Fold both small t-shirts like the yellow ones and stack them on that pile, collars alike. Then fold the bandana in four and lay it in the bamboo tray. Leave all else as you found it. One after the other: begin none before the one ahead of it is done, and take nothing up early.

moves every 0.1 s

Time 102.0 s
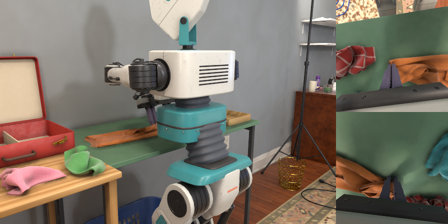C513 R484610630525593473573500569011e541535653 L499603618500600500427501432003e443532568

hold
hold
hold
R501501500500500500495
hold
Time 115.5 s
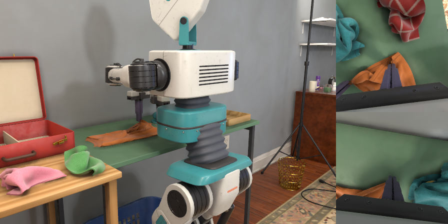C513 R459605660500600500573500568003e533530650 L490605627500600500553500415002e444532568

L507480492500496500500
L508485491500496500500
L510491489500496500500
L512495488499495500500
L513497487499495500500
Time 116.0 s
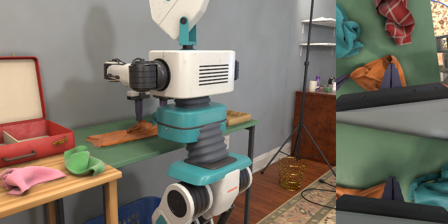C513 R459605660500600500573500568003e533530650 L495598621500600500560500420002e443528568

L514498485500496500500
L515499483500496500500
L515500483499496500500
L510500489499497500500
hold
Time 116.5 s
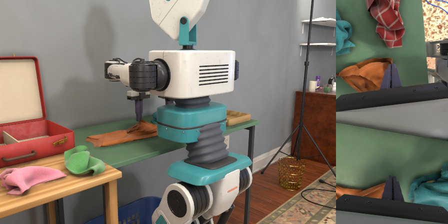C513 R459605660500600500573500568003e533530650 L503597613500600500565500424002e443527568

hold
hold
hold
hold
R500498501 L504501496
R501496501 L507502493500499500500
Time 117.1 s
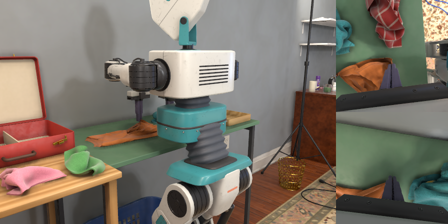C513 R459605660500600500573500568003e533530650 L503597613500600500566500424002e443527568

R501495501 L509503491
R501495501 L509502491500499500500
R501495501 L508502491
R501495501 L508502491500499500500
R501495501 L508503491
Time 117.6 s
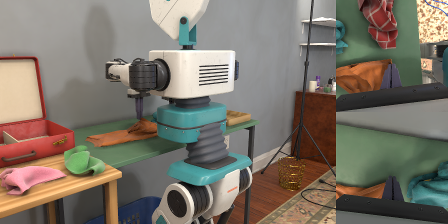C513 R460603660500600500573500568003e534528650 L507599608500600500567500425002e444528569

R500495501 L508503491500499500500
R500495501 L509502492
R501495500 L508502492500499499500
R501497500 L505501495
hold
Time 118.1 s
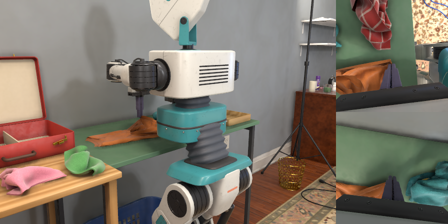C513 R460600661500600500573500568003e534527650 L512600604500600500568500427002e445528569

hold
hold
hold
R501510502 L503511500
R503520504 L506522501
R503520505 L505521502500500501500
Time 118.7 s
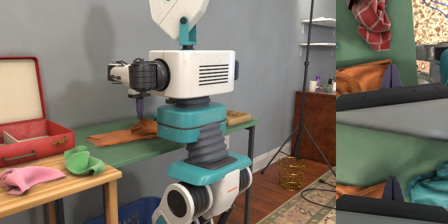C513 R461604661500600500573500568003e535529650 L513605604500600500568500427002e446531570

R502513504 L503512503
R501507502 L501503502
L499496502
L497489504
L495486505
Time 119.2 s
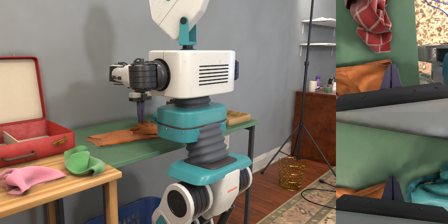C513 R461608662500600500573500568003e535531650 L513605605500600500568500427002e448531570

L494486506
R500500500 L494488507
L493490508
L492492508
L492493510
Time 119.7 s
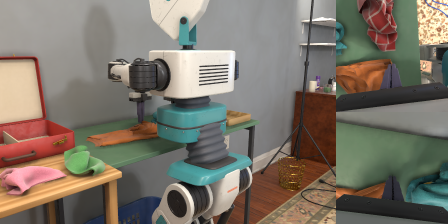C513 R461608662500600500573500568003e535531650 L510599609500600500568500427002e446528570

L491494511
L490494511
L489495511
L489497512
L490498512
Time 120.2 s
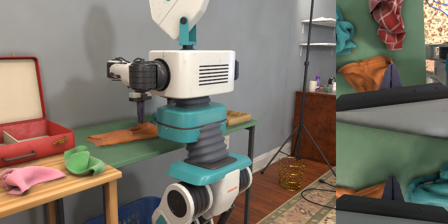C513 R461608662500600500573500568003e535531650 L505596615500600500568500427002e445526569

L490500512500500500500
L489502512500500499500
L489504511499500498500
L489506511498500498500
L489507511
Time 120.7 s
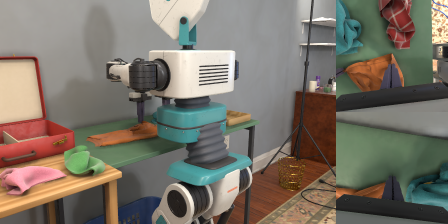C513 R461608662500600500573500568003e535531650 L498598622502600498568497427002e445528569

L490507511499500499500
L491509510499500499500
L492511509499500498500
L493513508499500498500
L494514507499500499500
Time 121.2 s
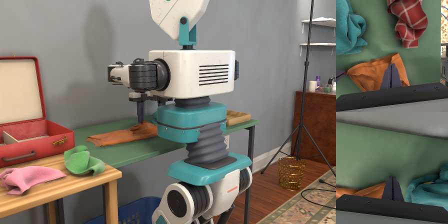C513 R461608662500600500573500568003e535531650 L493603627505600495568493427002e446532569

L497509504
L499503502500500500500
hold
hold
L500500499499500500514
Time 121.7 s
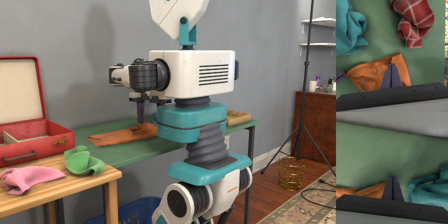C513 R461608662500600500573500568003e535531650 L492606628505600494568492427002e447533570

L500500500499500500507
L500500501
hold
hold
L499499500500500500507
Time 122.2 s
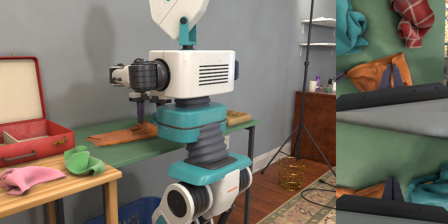C513 R461608662500600500573500568003e535531650 L492606628505600494567492427008e448533570

L498499501500500500514
L498499502
L497499503
L496499505502499501500
L495499506504499503500
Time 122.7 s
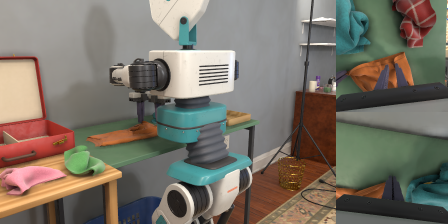C513 R461608662500600500573500568003e535531650 L491605630505600495568493427022e448533570

L494499506504500504500
L494497505503501503506
L497491500502503502500
L499483495501506501506
L499473490500508500500
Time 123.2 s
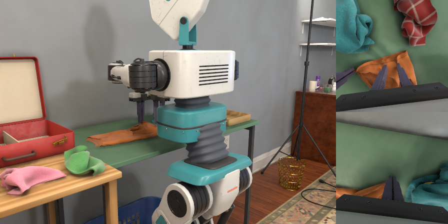C513 R461608662500600500573500568003e535531650 L489602631500600500566500425034e446529569

L498468487499508500506
L497467486500507500500
L495471486500508500506
L492476487499512500500
L491481489499516500505
